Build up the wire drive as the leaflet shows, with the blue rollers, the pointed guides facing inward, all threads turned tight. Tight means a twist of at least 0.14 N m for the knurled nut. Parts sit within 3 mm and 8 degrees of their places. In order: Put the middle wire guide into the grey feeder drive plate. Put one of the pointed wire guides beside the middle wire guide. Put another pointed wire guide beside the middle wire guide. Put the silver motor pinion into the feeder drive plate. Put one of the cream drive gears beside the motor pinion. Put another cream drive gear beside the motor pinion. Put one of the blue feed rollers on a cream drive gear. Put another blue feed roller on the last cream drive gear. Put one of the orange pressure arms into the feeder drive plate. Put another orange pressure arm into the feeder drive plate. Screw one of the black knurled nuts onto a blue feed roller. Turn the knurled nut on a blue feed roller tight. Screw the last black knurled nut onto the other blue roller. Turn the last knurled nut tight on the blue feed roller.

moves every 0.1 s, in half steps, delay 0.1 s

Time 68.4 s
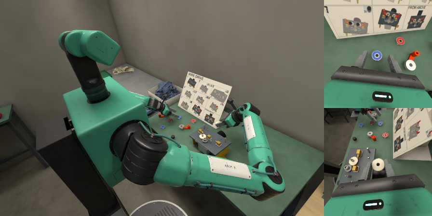C534 R550676453445565553569500572037e555642334 L493702523572568516522499403063e369624526

R433476416
R437480420500502503500
R453504439
R468530461
R485538481
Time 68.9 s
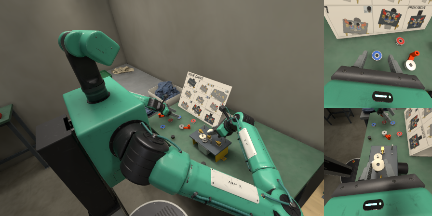C534 R534672433446564554570500571037e553641311 L492701523572568516522499403063e369624526

R495528493
R500514497
hold
hold
hold
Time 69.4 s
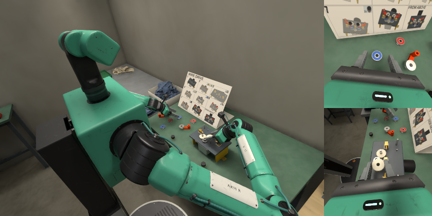C534 R533678431445564554570501571037e551644309 L493702523572568516523499403063e369624526

hold
R503502497
R505504494499500499500
R504508493
R501510496
R500514497
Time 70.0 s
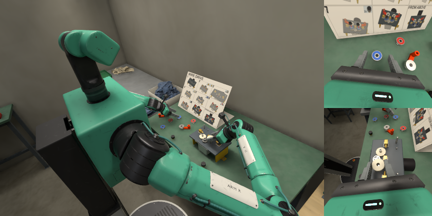C534 R533679430445565553570501571037e551643309 L493702523572568516523499403063e369624526

R499514499
R499514499
R500514497
R498508496
hold
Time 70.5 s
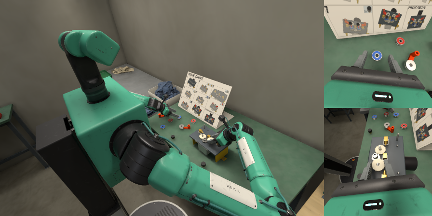C534 R534683430445565553570501571037e550645309 L493702523572568516523499403063e369624526

hold
R499506499
R499516499
R499520499
R500516497
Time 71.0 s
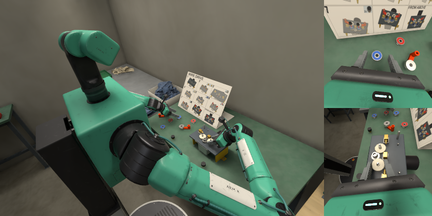C534 R533686430445565553570501571037e549646309 L493702523572568516523499403063e369624526

R500510497
hold
hold
hold
R499502499501500499510
R499502499501500499506
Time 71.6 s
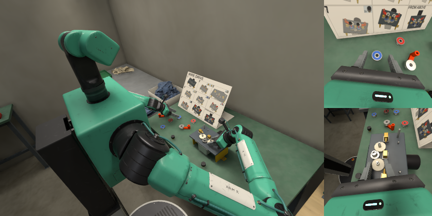C534 R533687430445564553570501571037e549647309 L493702523572568516523499403063e369624526

hold
hold
hold
hold
R500490497 L501502499
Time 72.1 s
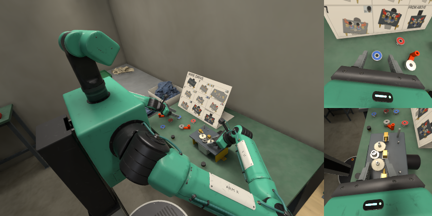C534 R533688430445565554570500571043e548647309 L493702523572568516522499403063e369624526

R498474496 L508512500
R501454493500504500507 L513522501e515532492
R508438485500508500500 L514530502501500501500e513540488
R517436472500518500500 L511530502e511540485
R525446458500530500500 L507524501e509532487
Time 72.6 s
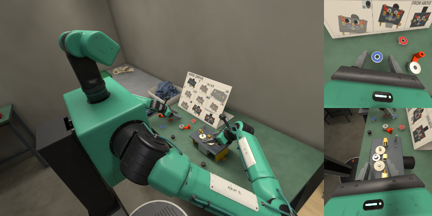C534 R535678428448565556573500568050e550644307 L496707524571568516522500403063e371630524

R530462446500536500500 L504514498e505522491
R531474442500538500500 Le504512496
R532478443500540500500 L500500497500500500466
R532480443500540500500
R534480444500538500500
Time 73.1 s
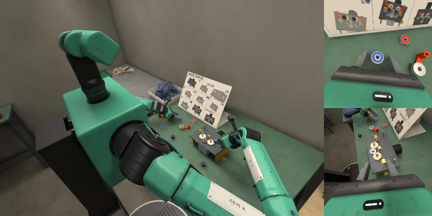C534 R542670416467565568590500544050e547634287 L496710524571568516522500403063e372634522

R532480446500538500500
R530482446500538500500
R530482446500536500500
R526484453500532500500
R518486468500522500500
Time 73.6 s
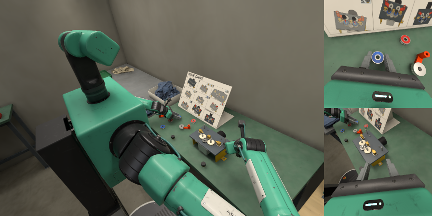C534 R552665401494566575600501508050e541622270 L496710524571568516522500403038e372634522

R510492482500514500500
R504496493
hold
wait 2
L497498500
R497500497 L496498502
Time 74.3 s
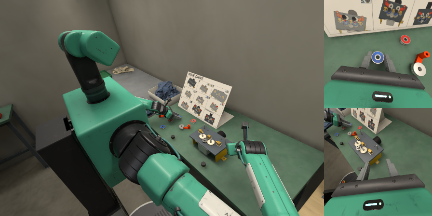C534 R554664398500566575600501499050e538618265 L497710524571568516522500403038e372634522

hold
R497500500
hold
hold
L500482497e497498500
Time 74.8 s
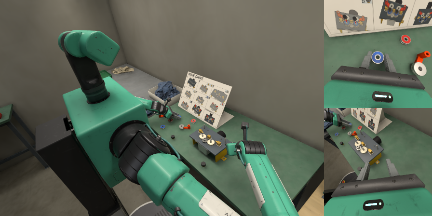C534 R554664398500566575600501499050e538618266 L496710524571568516522500403038e372634522

L501466493500502500500e492494500
L508448470500512500500e499484507
L519438442500522500500e509478514
L528442421501528499500e521480516
L532454408500532500500
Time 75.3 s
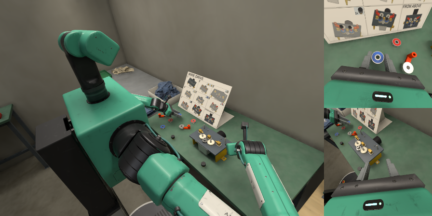C534 R553664398500566575600501499050e538618265 L498702520572568512517500401038e372631524

L534460402500536500500
L534460402500536500500
L533462400499536499500
L533462400499536499500
L533462403500536500500e562498512
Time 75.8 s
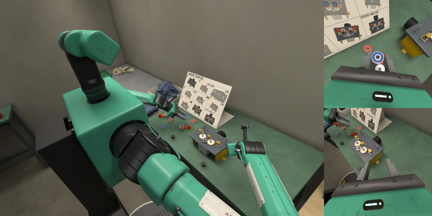C534 R554664398500566575600501499050e538618266 L507690494572568488484500401038e381630527

L533462403500536500500e569498510
L534460402500536500500e574502507
L533462400500536500500e578504503
L531462402500536500500
L533462403499534499500
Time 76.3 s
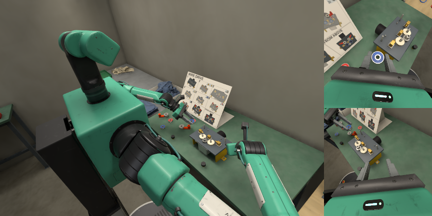C534 R554664398500566575600501499050e538618265 L516682471566568468456500410038e398631529

L533464403497534500500
L532472408500534500500
L524494425500528500500
L515518447500520500500
L507526471e526512489
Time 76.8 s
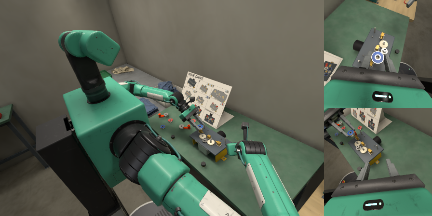C534 R554664398500566575600501499050e538618265 L525674445551568448429500429038e419633526

L501524490
L496512502
L496504502
hold
hold
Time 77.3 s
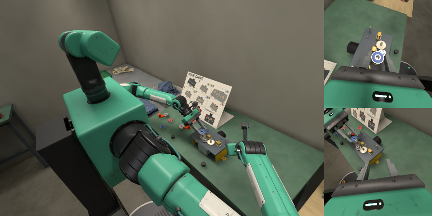C534 R554664398500566575600501499050e538618265 L526679441549568446426500432038e423635524

hold
L499498499
L499502499
L499506499
L499508499
L499510499
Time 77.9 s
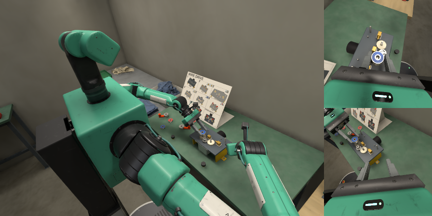C534 R554664398500566575600501499050e538618265 L527681441549568446426500432038e423636524

L497512500
L497514500
L497514500
L497516500
L497516500
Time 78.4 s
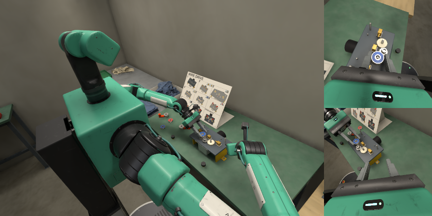C534 R554664398500566575600501499050e538618265 L527684441549568446426500432038e423637523

L497510500500502500500
hold
L497500500500500500500
hold
hold
L497502500500500500510
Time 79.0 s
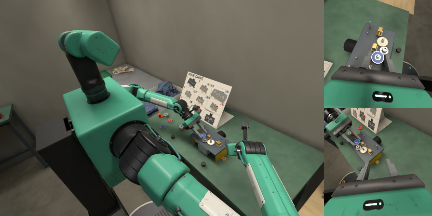C534 R554664398500566575600501499050e538618265 L527686441549568446426500433038e422638523

L497502500500500500506
hold
hold
L499494499
L499482499
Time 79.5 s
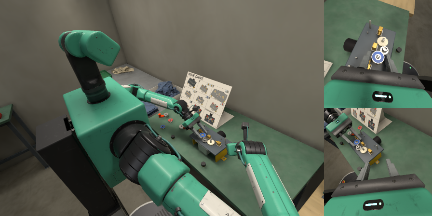C534 R554664398500566575600501499050e538618265 L527687441549568446426500433044e422638522

L496466502
L488442508500496500500
L477428520500490500519
L454444539500482500500e446466527
L434476559500474500500
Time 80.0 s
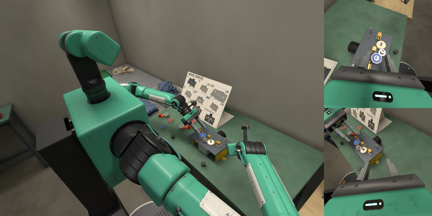C534 R554664398500566575600501499050e538618265 L525676443551568447428500430045e420634525

L423506568500468500500
L422526570500468500500
L423536568500468500500
L424538567500468500500
L424538567501470501500e402476496
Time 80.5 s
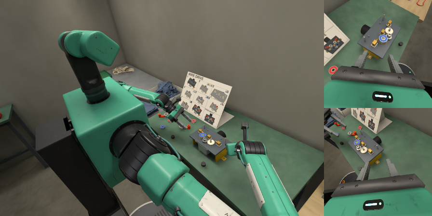C534 R553664398500566575600501499050e538618265 L508676458562568461447500415063e393630529

L424538567501470501500
L426536568500468500500
L424536567499468501500
L424536567501468501500
L429536565501470501500
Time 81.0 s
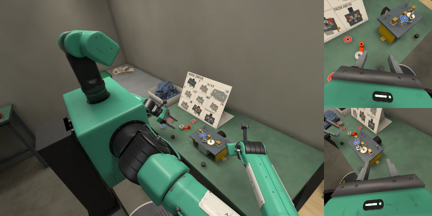C534 R554664398500566575600501499050e538618265 L487687477570569482476499403063e368623526

L443528551500476500500
L461518535500484500500e458496481
L469514526500486500500e459516471
L470516524500486500500e454522467
L469514526500486500500e456520466
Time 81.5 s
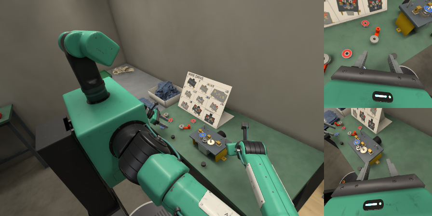C534 R554664398500566575600501499050e538618266 L475694489572569495494499400063e354619521

L464518532501486501500e452522460
L458520535501484501500e446524452
L455522538500482500500e446524449
L459518533500482500500e455520454
L468514527501486501500e468516464
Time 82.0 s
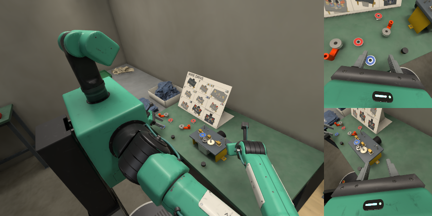C534 R554664398500566575600501499050e538618266 L464699498572570506509499400063e341624510

L481508515501492501500
hold
L500498500
hold
hold
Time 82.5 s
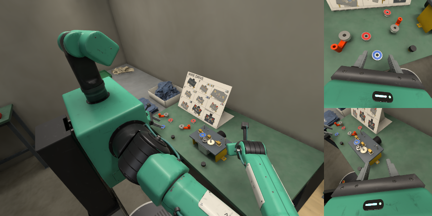C534 R554664398500566575600501499050e538618266 L460701502571570511516499401063e336626505

L504508501
L511518502e506536487
L517528502e507554474
L516532501e507556471
L511526499e506544476
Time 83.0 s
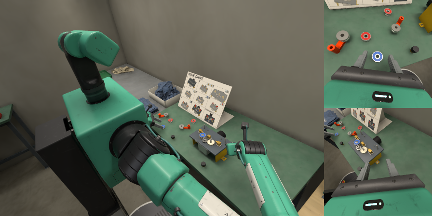C534 R554664398500566575600501499050e538618266 L462705502570570511516499401063e337632502

L504520498e503530481
L501510499501498499500e502516489
Le501506496
hold
hold
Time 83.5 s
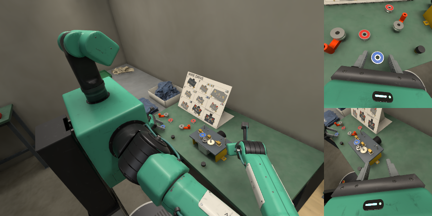C534 R554664398500566575600501499050e538618266 L464710502571570512517500401063e338639498

L497498500500500500466
hold
hold
hold
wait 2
L501482499e496502496
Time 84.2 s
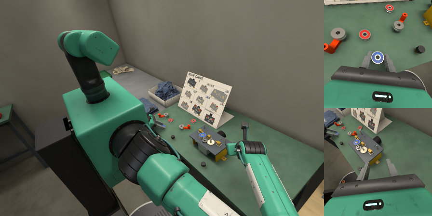C534 R554664398500566575600501499050e538618266 L464710503571570512517500401038e338639498

L503460497500502500500e493500493
L512434484500506500500e494500495
L525416469500510500500e508492512
L545420449500518500500e530500529
L560436436500524500500e552516538
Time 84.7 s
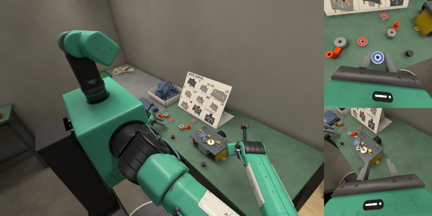C534 R553664398500566575600501499050e538618266 L467698499571570509513500401038e337638498

L571454424499526499500e567538530
R499498499 L575466419499528499500
L575472417499530499500
L575474417500530500500
L575474417500530500500
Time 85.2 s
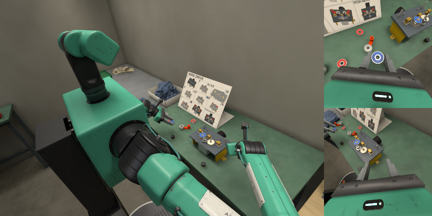C534 R554664398500566575600501499050e538618266 L485686481571570492489499401038e355648504

L576474415499530499500
L575472417499530499500
L576472418500530500500
L576472418500530500500
L575474417500530500500
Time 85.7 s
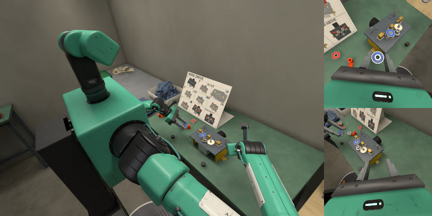C534 R554664398500566575600501499050e538618266 L505680459566570473463500407038e383663503

L573474418499530499500
L573472418499530499500
L575474419499528499500
L569480422500528500500
L557502436500524500500
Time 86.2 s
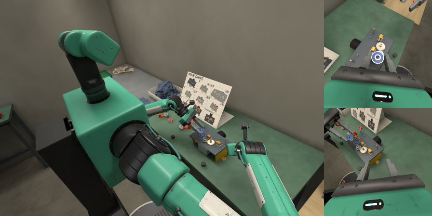C534 R554664398500566575600501499050e538618265 L526673438557570456439500420038e415668499

L541522454500518500500
L519532476
L503526494
L496514502
L496504502
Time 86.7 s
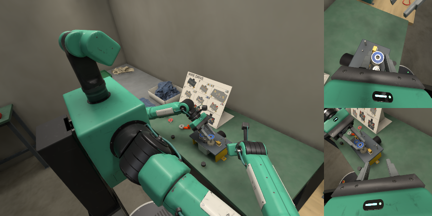C534 R554664398500566575600501499050e538618265 L536678427550570449429499429038e428668494

hold
hold
hold
hold
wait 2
L496496502
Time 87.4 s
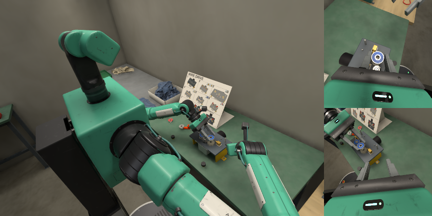C534 R554664398500566575600501499050e538618265 L535679427551570449430499429038e427668494

hold
L497498503
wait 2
L497500500500500497500
L497502500
L497506500
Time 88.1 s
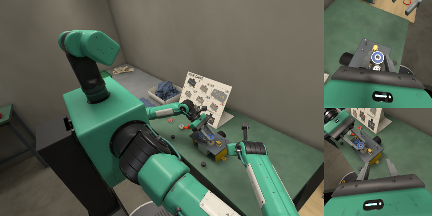C534 R554664398500566575600501499050e538618265 L536679428551570449430500429038e427668494

L497508503
L496512502
L497514500
L497514500
L497514500
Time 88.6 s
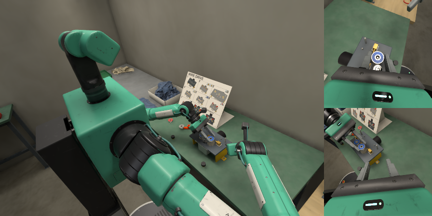C534 R554664398500566575600501499050e538618265 L535681428551569449430500429038e426669493

L497514500
L496514502
L496508502
hold
hold
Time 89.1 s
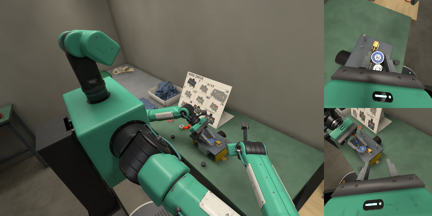C534 R554664398500566575600501499050e538618265 L535685428552569449430500429038e424670493

L499502501501500501510
L499502501501500501506
L497498500
hold
L497490500
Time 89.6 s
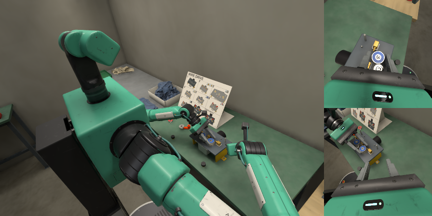C534 R554664398500566575600501499050e538618265 L536686428551570450430500429044e425670493

L497476500
L492458515499498499500
L482446535499492499500
L468454563499484499500
L458472583497478497500
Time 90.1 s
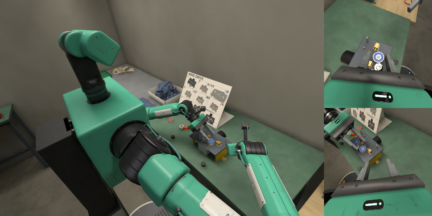C534 R554664398500566575600501499050e538618265 L534679431553569451431500427044e424668496

L454488596498474496500
L453494600498474496500
L455496599498474496500
L453498598497474497500
L453502595497476497500
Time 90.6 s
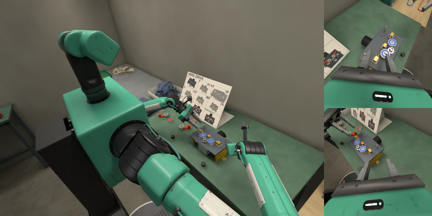C534 R554664398500566575600501499050e538618265 L523675455564567462449500414044e403664504

L454508593498476496500
L458516589498476496500
L461528583500478497500
L466542574500480497500
L471554560500484497500
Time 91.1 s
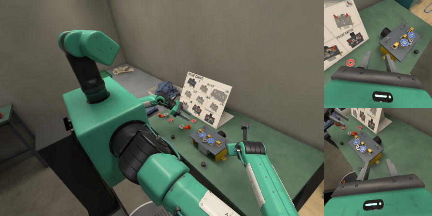C534 R554664398500566575600501499050e538618265 L513677476572564474467500406044e382658508

L478564545500488497500
L483570531501492499500
L488566519500494500500
L493552507
L497532503
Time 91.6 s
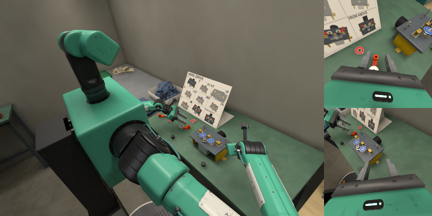C534 R554664398500566575600501499050e538618265 L507695490576563483478500402044e372658505

hold
L499502499
hold
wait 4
L500498497
hold
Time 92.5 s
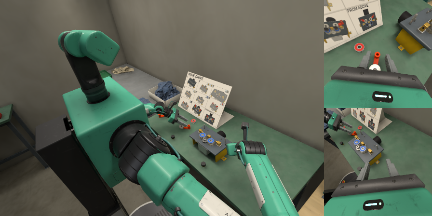C534 R554664398500566575600501499050e538618265 L507699490576563483479500402044e372659504

hold
hold
L504506498
L513516498
L518526495500498500500
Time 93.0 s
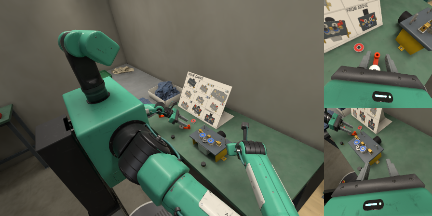C534 R554664398500566575600501499050e538618265 L508700489576563483479500402044e373660503

L517530496
L510526495
L503520500
L500512500
hold
